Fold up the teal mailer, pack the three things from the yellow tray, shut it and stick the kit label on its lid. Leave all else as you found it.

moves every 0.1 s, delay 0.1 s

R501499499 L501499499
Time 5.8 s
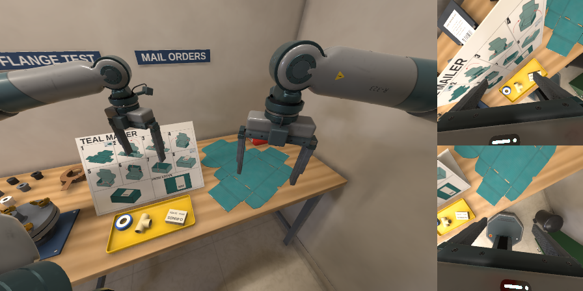C535 R534576320500600500596500472128e615523301 L438583350500600500596500472128e363530311 E516535

R501498498 L501498499
R501495498e500497501 L501495499e501496501
R500491498e500493501 L500491498e501492501
R500486499e500488501 L500485498e501486501
R500482499e500484501 L500482498e501482501
R501478499e500480501 L501477499e501478502
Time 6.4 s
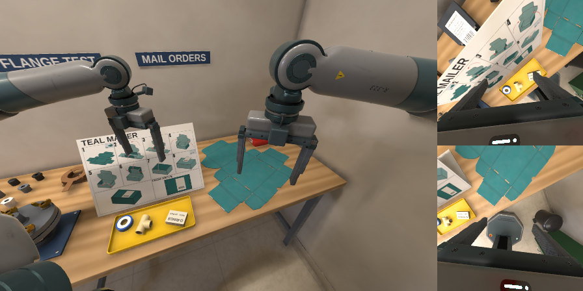C535 R534576320500600500596500472128e615523301 L437583350500600500596500472128e363530311 E516535

R501474499e500476501 L501473499e501475502
R501470498e500473500 L501469499e502472502
R501466498e499471499 L501466499e502471501
R500470498e499474500 L501470498e502473501
R500473499e499476501 L501473498e501475501
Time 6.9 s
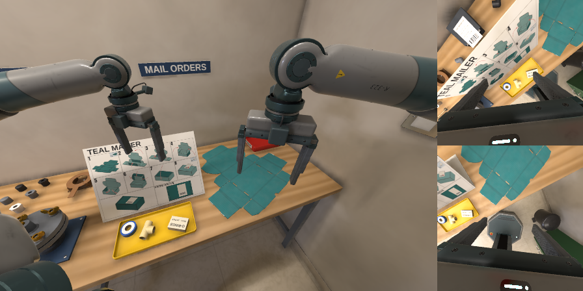C535 R534575320500600500596500472128e615520301 L438582350500600500596500472128e364528311 E516535

R501476499e500477501 L501475498e501476501
R501475499e500477501 L501474499e501475502
R501474499e500476501 L501473499e501474501
R501472498e500475501 L501472498e501474501
R501474498e500476501 L500473498e501474501
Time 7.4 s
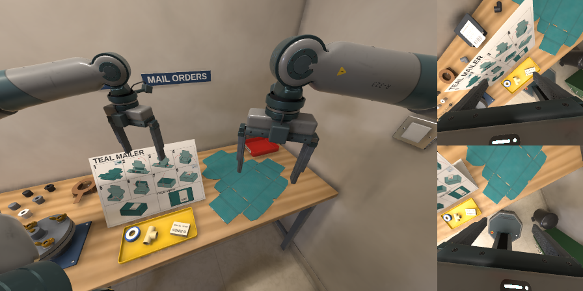C535 R534575320500600500596500472128e615521301 L438582350500600500596500472128e364528311 E516535

R501473498e500475501 L500473498e501474501
R501473499e500475501 L501473499e501473501
R500473499e500475501 L501473499e501474502
R501473499e500475501 L501472499e501473502
R501472498e500474501 L501472498e501473501
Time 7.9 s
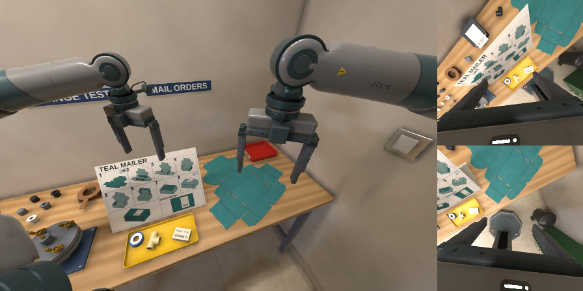C535 R534575320500600500596500472128e615521301 L438582350500600500596500472128e364528311 E516535

R501471498e500474500 L501471498e501472501
R500473498e500475500 L501473498e501474501
R500475499e500477501 L501474499e501476502
R501475499e500477501 L501474499e501475502
R501473499e500476501 L501473499e501474502
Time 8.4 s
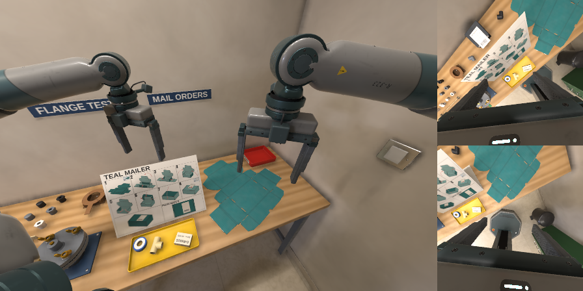C535 R534575320500600500596500472128e615522301 L438582350500600500596500472128e364529311 E516535

R501473498e500475501 L501473498e501473501
R501472498e500474501 L501472498e501473501
R501473498e500475501 L500472498e501473501
R501473498e500475501 L500472498e501473501
R501472498e500475501 L501472498e501473501
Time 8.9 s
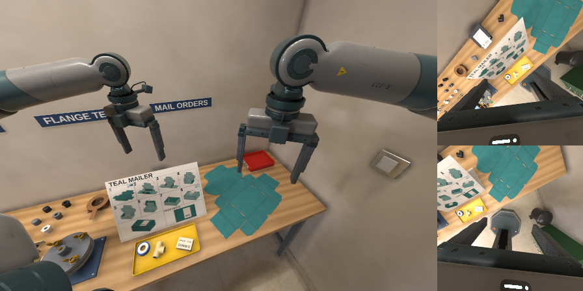C535 R534575320500600500596500472128e615521301 L438582350500600500596500472128e363528311 E516535

R501472499e500474500 L501472499e502473502
R501474499e500476501 L501474499e502474502
R501474498e500476501 L501473498e501474502
R500475498e500476501 L501474498e501474502
R500477498e500477501 L501476498e501475501
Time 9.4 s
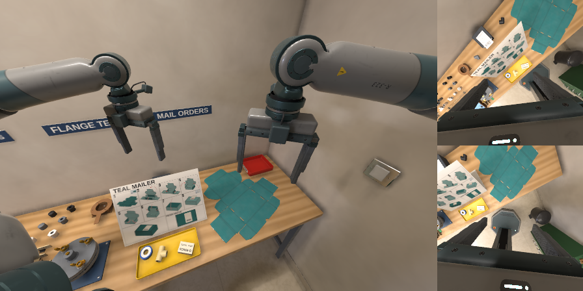C535 R534575320500600500596500472128e615521301 L438582350500600500596500472128e364528311 E516535

R501481498e500481502 L501481498e501478501
R501485498e500486501 L501485498e501484502
R501490498e500491501 L501490499e501490502
hold
hold
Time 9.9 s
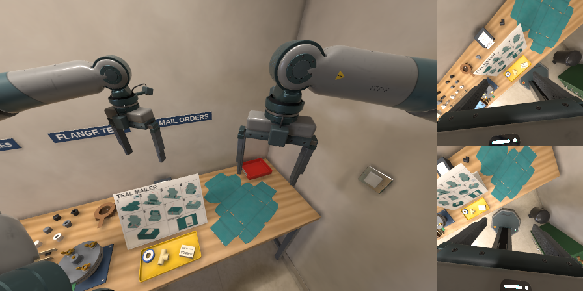C535 R534576320500600500596500472128e615523301 L438584350500600500596500472128e363530311 E516535

hold
hold
B500499501
B501493510
L501498498 B502483525
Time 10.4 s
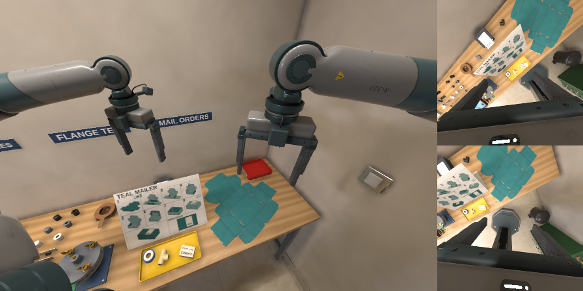C535 R534576320500600500596500472128e616522301 L438584350500600500596500472128e364530311 E516535

B504471542
B506462554
B507455564
B508452569
B508451569
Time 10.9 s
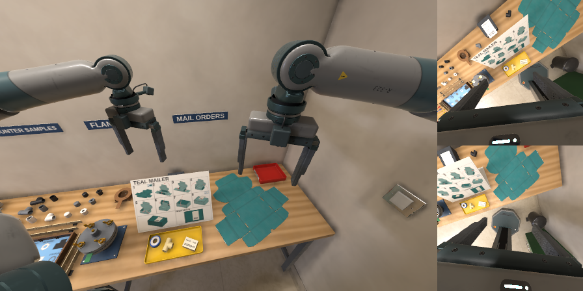C535 R534576320500600500596500472128e615523299 L438583350500600500596500472128e363530316 E516535

B508455565
L498500500 B507461557
B505470545
B503481529
B501492512
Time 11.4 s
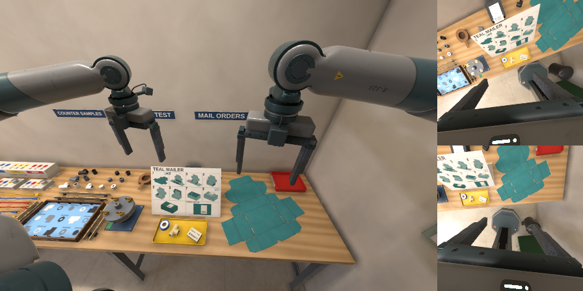C535 R533576320500600500596500472128e614522301 L437583350500600500596500472128e362530311 E516535

hold
hold
hold
hold
hold
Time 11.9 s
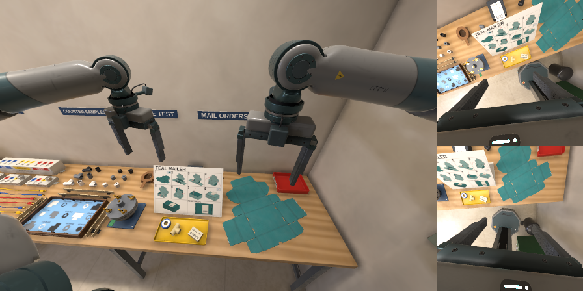C535 R534576320500600500596500472128e616522301 L438583350500600500596500472128e364530311 E516535

hold
hold
hold
hold
hold
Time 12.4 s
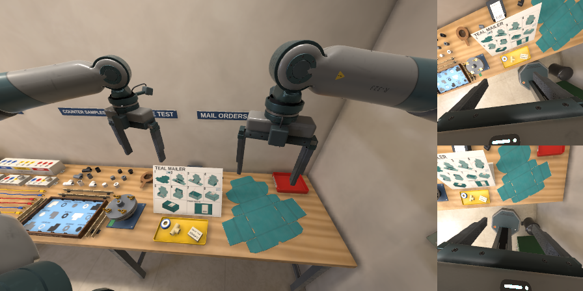C535 R534576320500600500596500472128e615522301 L437583350500600500596500472128e363530311 E516535

hold
E499502
E490519
E474548
E457578
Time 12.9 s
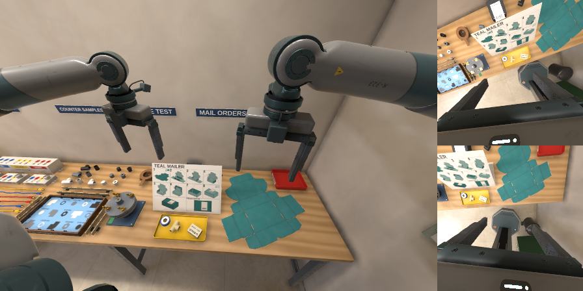C539 R531575321500600500597500475128e613521306 L433582348500600500597500476128e360528306 E514539

E447594
E450589
E465563
hold
hold
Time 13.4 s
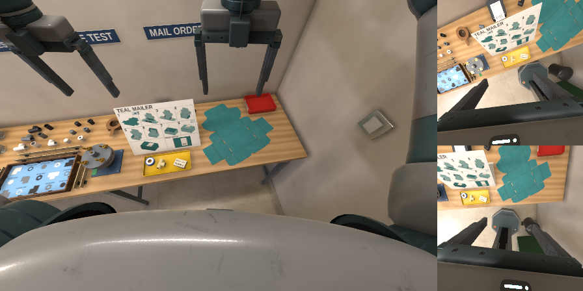C562 R510567330500600500600500497128e593514333 L409574335500600500600500497128e347521278 E502562

hold
hold
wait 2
R517507503493509508500 L509510500501502500500
R531515509486518516500 L517522501502503501500
R533525515479525521500 L524531504502505501500
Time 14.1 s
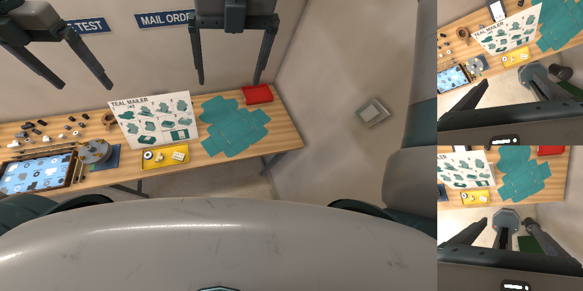C563 R512568332496600496600504493128e603519333 L409576335500600500600500497128e348521279 E501563

R523529519477527520489 L527533506502505501489
R506532521475527518500 L524535506502505499500
R492533522475527517482 L519536505503505498489
R487533522475527517500e521552491 L517536504503505498500e505507515
R489533523475527516489 L519535504503504498489e508505518
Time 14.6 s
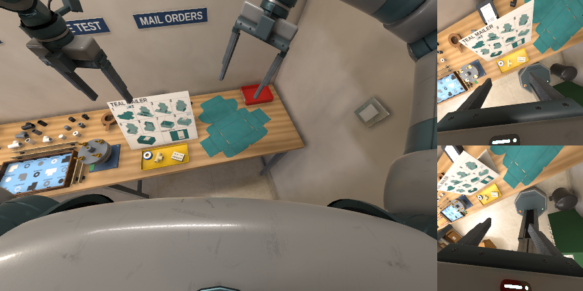C563 R515584341456584468580521444105e620545327 L419594337501600504599500489106e349524286 E501563

R493532525475528516500 L522535504503504498500e507507518
R495533527475528516489 L524535505504504497489e508510518
R495533528475528517500 L524535504504505497500
R495533529475528516489 L523535504503504496489
R494532530476528516500 L522535503503504496500
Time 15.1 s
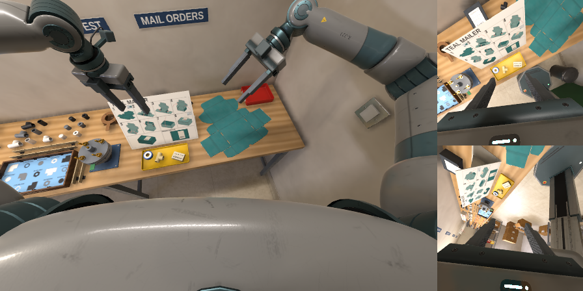C563 R512597353427558465549509413073e627567320 L428608340504600508598497483073e352529293 E501563

R495532531476529516489 L521536503503503495488
R497532531476529515500 L522536502504503495500
R500532531475529515489 L523535502504503494489
R504532531476529515500 L523535502504503494500e507518514
R508532531476530515489 L523535502504503494489
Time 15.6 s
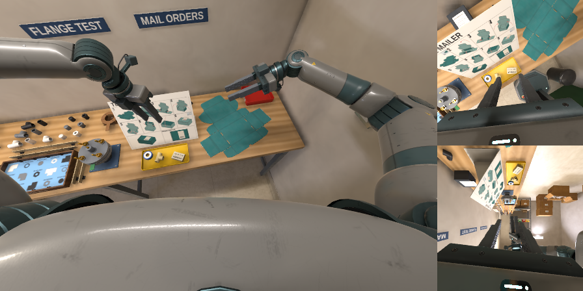C563 R511613368404526489505475403050e630588310 L439626342513598513597490477050e355537300 E501563

R512532530476530514500 L523535502504502494500
R515531529476530513489 L523535502504501494489
R519531527475530513500 L523535502504501494500
R522531526475531512488 L523535501504500494489
R525531525475531511500 L522535501504499493500
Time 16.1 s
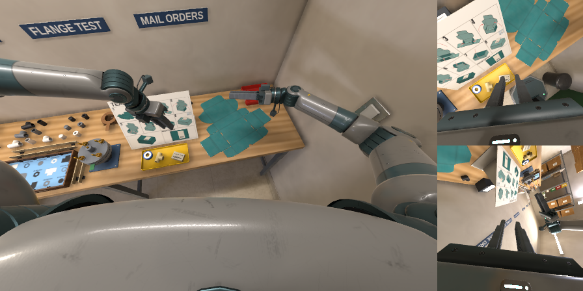C563 R517626381403510524475443422017e632604296 L448641343521596517595484474017e359547306 E501563

R528532524475531510492 L522534500504499493491e510528510
R530532522475530510500 L522534500504498494500
R531533521475531510494 L523534500504497494494
R532533520475530510500 L524535500504495495500
R533534519474531510500 L523534499504493495500
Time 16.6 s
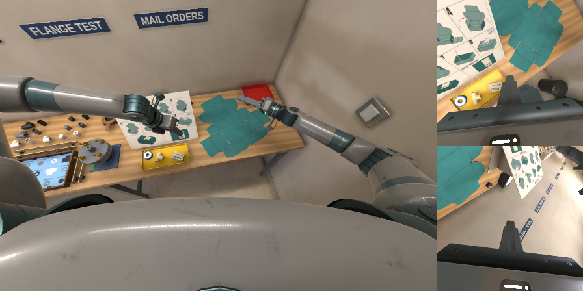C563 R531643393425514565460413473000e634613285 L459659344529592524594476477000e363561310 E501563

R533534518474530510500 L523533498504491497500
R533534516474530510500e491513494 L523533498504489498500e521542508
R534534514474530509500e489512498 L524533498503487499500e526543511
R535535512474530509500e488510503 L524532497502485501500e531544511
R535534510474530509500 L524529496500482502500e536543513
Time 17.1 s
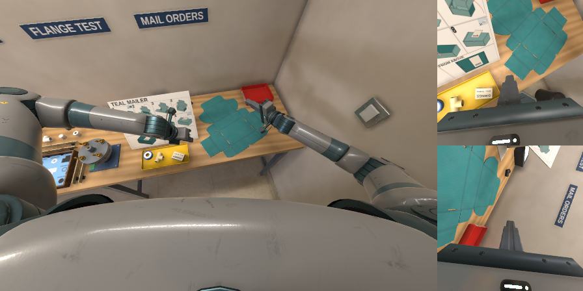C563 R544657400453533582471407521000e631618282 L468673344528590532596474490000e373581314 E501563

R535533508474530509500 L523527495499480504500e540540514
R535532506473530508500 L521523495496479504500e542534515
R534531503472530508500 L520520494494480504500e541527514
R533530500472530508500 L518517494491481504500
R533528498472530508500 L516514494489482503500
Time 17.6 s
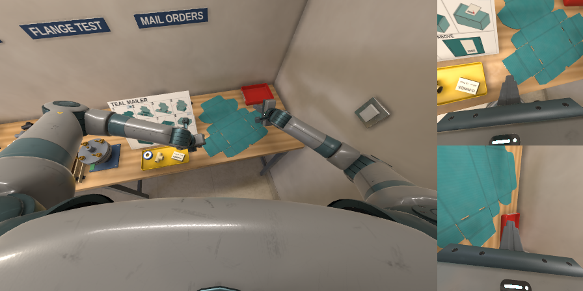C563 R560672403484563576504423564000e625619288 L478684342512593534596480521000e391595320 E501563

R532528495472529508500 L515512494487482501500
R532525493473529508500 L514510494486483499500
R530523489472529507500 L516510494485485498500
R529520487472529508500 L521508495485487498500
R528517485472529508500 L529506495487490498500e530506511
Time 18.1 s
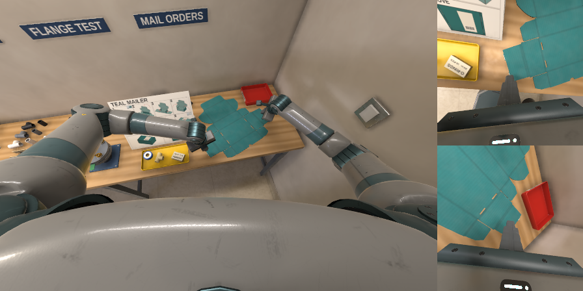C563 R574684400502589546545458579000e616618298 L485690340505599515587488548000e401600323 E501563

R528516482472529508500 L536504495489493500500
R526514480472529508500 L541502495491496501500
R524511479474527508500 L540500495493498501500
R515506484482519506500 L527499495
R507501491
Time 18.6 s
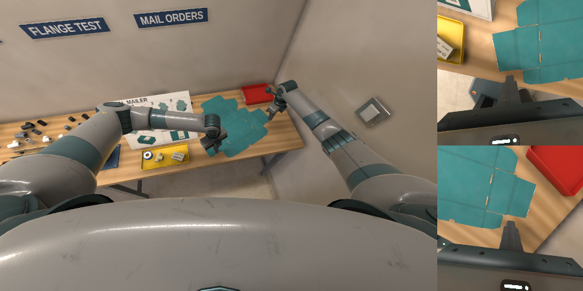C563 R586691393500600504580497561000e608613308 L501691338504600500582497557000e418603327 E501563

L501499498500500500500
hold
L499499499
hold
hold
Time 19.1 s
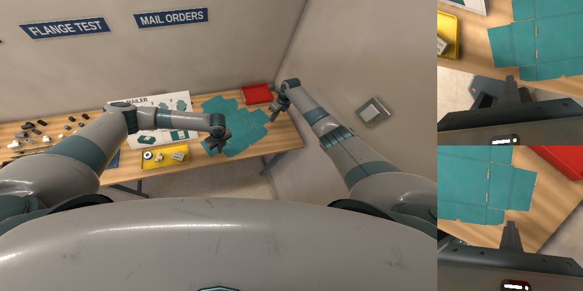C563 R587691392499600500582500557000e608613309 L503691337504600499582497557000e419603328 E501563

hold
hold
R499497497
L498498498
R499498498
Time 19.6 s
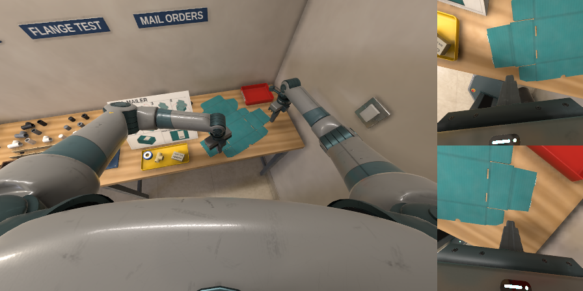C563 R587691391499600500582500557000e608613309 L503691337504600500582497557000e418603328 E501563

L499499499
hold
hold
R498513499 L504514499500500501500
R498527499 L508528499501501502500e520512497
R497539499 L511540499501501503500e527517495
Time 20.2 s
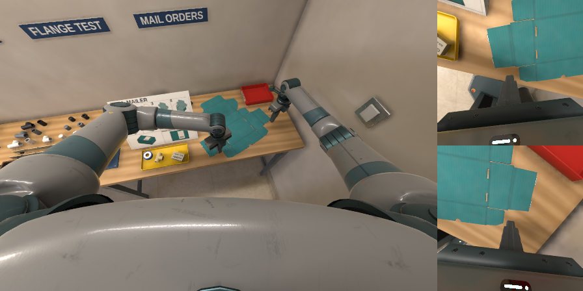C563 R587693392499600500582500557000e606614309 L504693338503600499582498557000e421605327 E501563

R497539501500501499500 L510540500501501503500
R498532500 L507533500
R498523499 L503524499
R499511498 L500513499
R498504498
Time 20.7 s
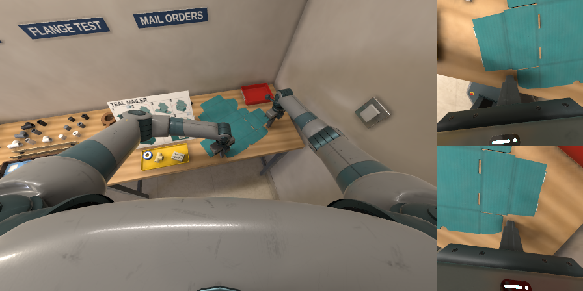C563 R586708392500600500583500556000e599616311 L507708338500600500583500556000e429611324 E501563

hold
hold
R494501495 L504502501
R490500492 L508501504
R487499490 L512500506500500500500
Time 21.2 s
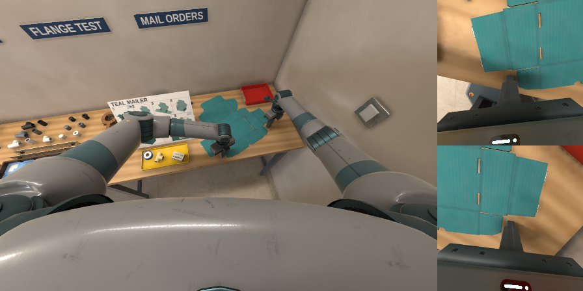C563 R586708392501600500583499556000e599617311 L508708338500600500583500556000e430611325 E501563

R489499491 L511500506
hold
R496498497 L505499502
R496492498 L505493502
R495485498 L505486503
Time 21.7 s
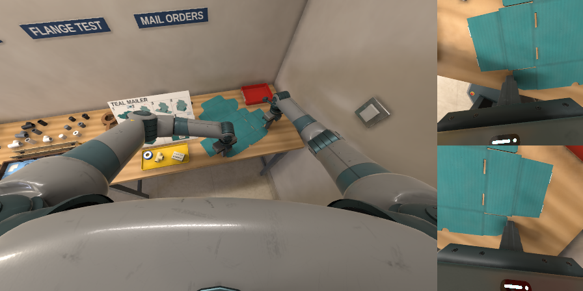C563 R584708390501600501583498556000e601618309 L510708339498600499583502556000e433611325 E501563

R494480496 L505480503e498489507
R492480494 L506479504
R491482493 L507480504
R490484493 L508482504
R489486493 L509484505
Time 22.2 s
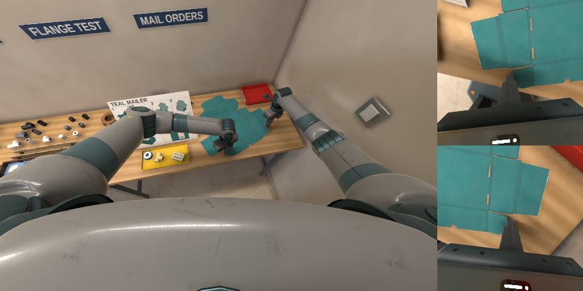C563 R582701389501600501583498556000e604617307 L511702340499600499583502556000e432607328 E501563

R488487492499499502500 L510486506501500498500
R487491491496499506500 L511490507504500495500
R485495490493500510500 L513494509507500490500
R477497484489500515500 L521496514510500485500
R468496478487500519500 L530495520512500481500
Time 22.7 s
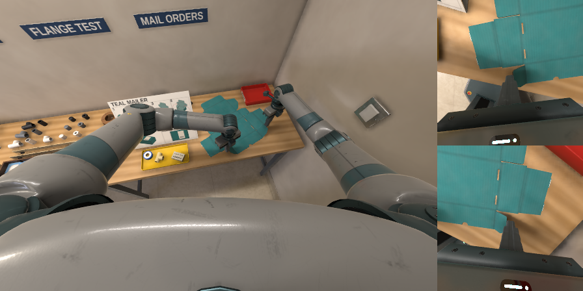C563 R577697385491599494582511556000e604617308 L517697344508599506582490556000e430607328 E501563

R465494477487500520500 L533495523513500480500e488510491
R466499477488500519500 L531500521513500481500e490513489
R470509479489500516500 L528510518512500483500e495518486
R474519481491500513500 L524519515510500486500e501522483
R480528485495500507500 L518528512e512519487
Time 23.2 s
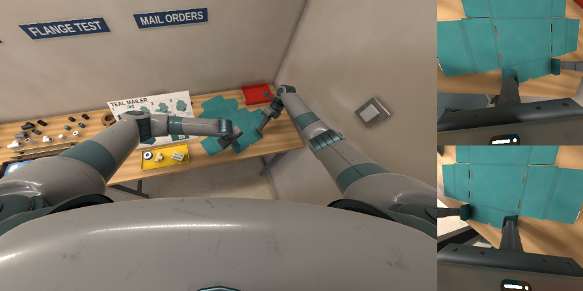C563 R564698377467592477576540552000e598619309 L529698353532592522576461552000e427614323 E501563

R485531489500500501500 L513530509501500498500
R489516491 L511516507
R489497491501500498512 L510497506499500502512
R486490489 L514490508
R490489492501500498531 L511490506499500502525
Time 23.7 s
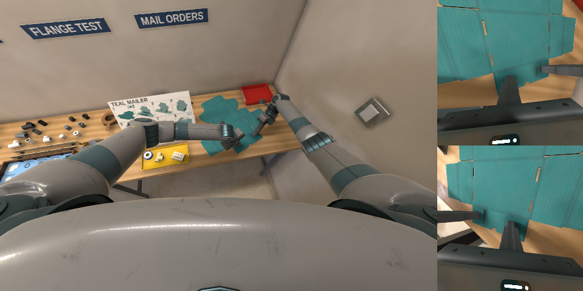C563 R558704373465591476575542551012e596622307 L536705357535591523575458551012e435616323 E501563

R503485498506500491500 L500484497494500509500
R518480504512500482512 L486481484488500518512
R526483509515500478500 L479483477486500522500e527474519
R529493511515500479500 L477492474486500522500e528480513
R533501515514500480500 L472500473486500520500e523488507
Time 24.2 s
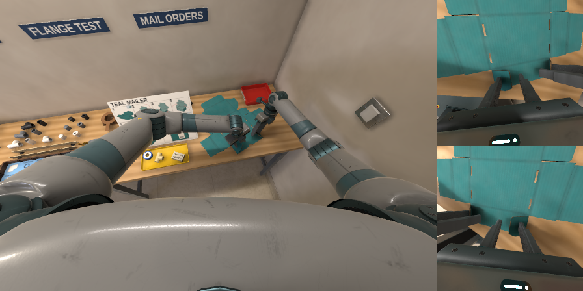C563 R562699373485598489581519555049e604623301 L533699353516598511581480555048e444607328 E501563

R533502518512500482492 L469503473487500518492e518494503
R520501511507500490500 L480502483
R503499502501500499500 L494500496499500502500
R494498496 L503499502
hold
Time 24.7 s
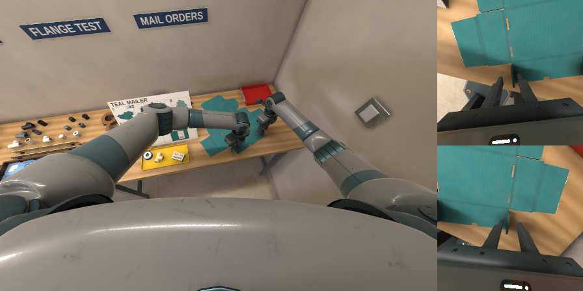C563 R571700378501600500583499556041e606623300 L526700346499600500583501556040e447606329 E501563

hold
hold
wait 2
R499500499 L500499500500500499500
R500501499 L500499501
R499501498500501500500 L501499502
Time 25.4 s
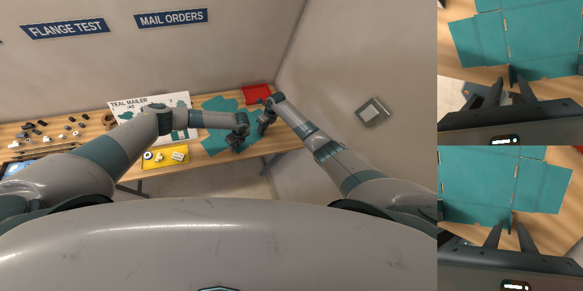C563 R571700378500600500583500556041e605623300 L526700347500600500583500556040e447606329 E501563

R498500498500501500474 L501499502500500500474
R498499498
hold
hold
R499498499500500500486 L499499499500500499486
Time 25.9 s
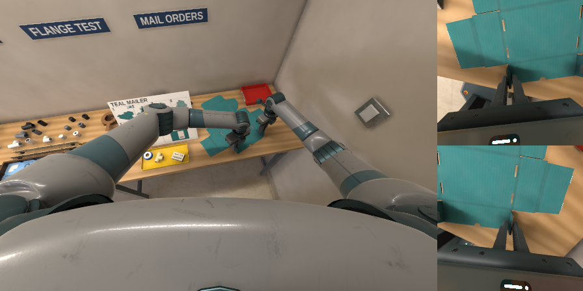C563 R570700377500600500583500556015e605623300 L527700348500600500583500556014e448606329 E501563

hold
R499498496 L498500497500501500500
R497498482500504500500 L492499488500505500500
R494499464500509500500 L485499478500509500500
R490499446500514500500e519516464 L477499468500514500500
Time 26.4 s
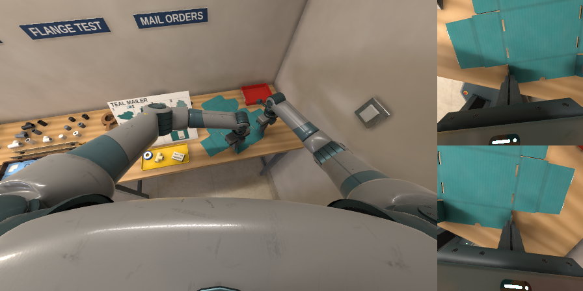C563 R570700374500600500584500554002e607625296 L526700346501600500584499554002e444606328 E501563

R487498435500517500500 L473499462500517500500
R485498430500519500500 L471500460500519500500e472498500
R484499430500519500500 L472500462499519500500
R485500437499517500500 L475500466499517501500
R486500448499514501500 L479500472499514501500
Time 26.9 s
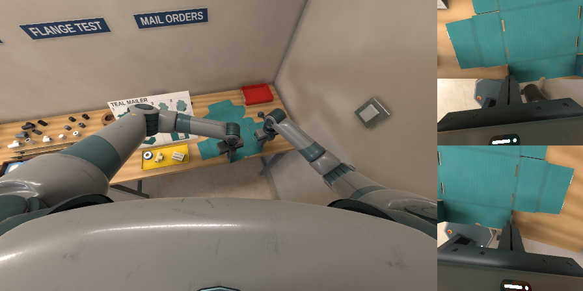C563 R564700343500600501596499527002e615633275 L513700329501600501596499527002e432606329 E501563

R491499467499509501500 L486500482499509500500
R495499484
hold
hold
hold
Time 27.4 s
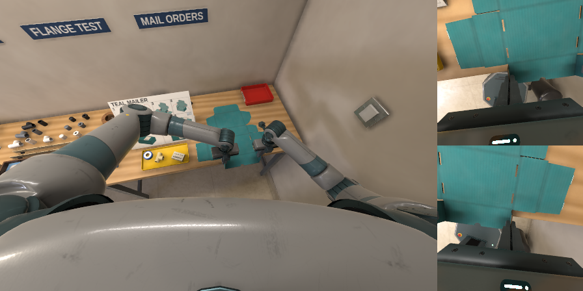C563 R562700335499600500598501520002e616635270 L510700325501600500598499519002e429606328 E501563

hold
R499499499500500500520 L499500499500500500520
hold
hold
hold
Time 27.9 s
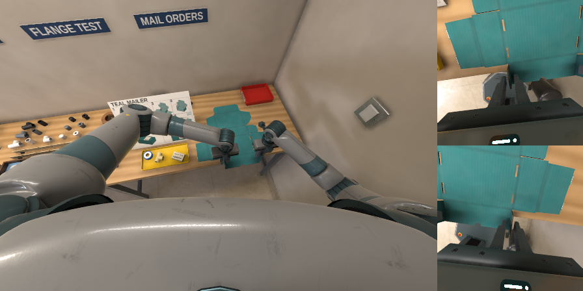C563 R562700335499600499598501520022e616635270 L510700325501600500598499520022e429606328 E501563

R501487500 L498487499
R504467501 L495467499e493482511
R515458507 L483458501
R532467515 L464467502
R543486525 L448486506
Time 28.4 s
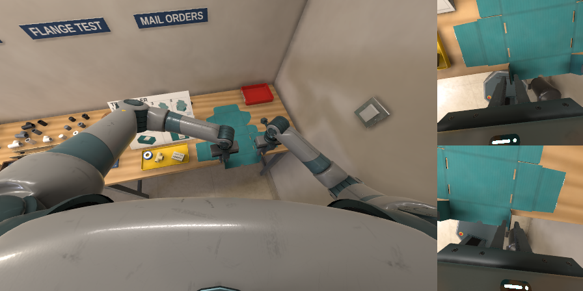C563 R565690337499600500598501520022e620631272 L507690325501600500598499519022e422599331 E501563

R546503535 L442503513e449487492
R542513541500500500488 L443514522500500500488
R540519546 L445519527
R537521547501500499480 L447522529500500501483
R536522547 L448523529
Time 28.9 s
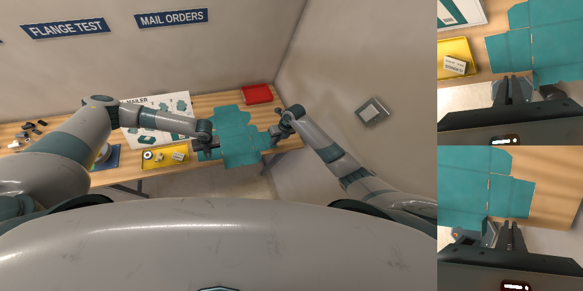C563 R584693354499600499598501520000e623625280 L483693333501600500598499520000e401595326 E501563

R533526544 L451527527e474497488
R530534539 L456534524e481502489
R521534529 L467534518e491507491
R511526515 L483526510e499509494
R503514505 L495513503e503506498
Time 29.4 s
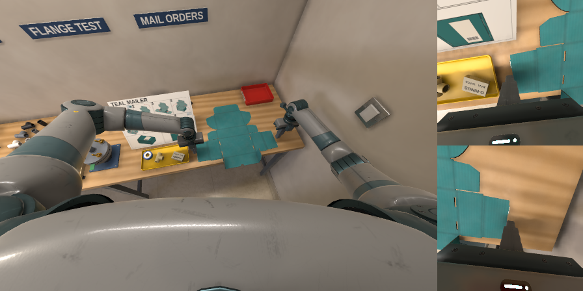C563 R598707371499600499598501519000e617624290 L464708344500600499598500520000e394597321 E501563

hold
L501501498
hold
hold
R494500498 L510501500
